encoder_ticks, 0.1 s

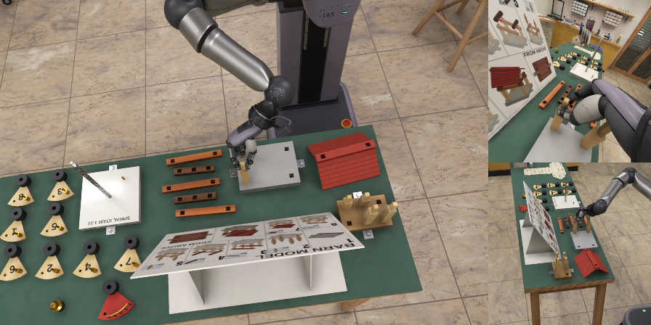R joints 124 60 51 114 54 92 -26, 525 -306 116, 52 -5 -85, -1 -100 5, 1, tips 14 30 104, 13 48 106, 5 38 52, -9 36 47. Torso joints 678. Base. Camera 930 -272 958, -44 -3 -90, 11 99 -9
3454,2730,2627,3349,2662,3089,1750,1,14,30,104,13,48,106,5,38,52,-9,36,47,678,0,0,2048

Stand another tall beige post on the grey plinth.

3439,2730,2618,3349,2650,3075,1759,1,13,37,102,14,40,102,5,38,52,-9,36,47,678,0,0,2048
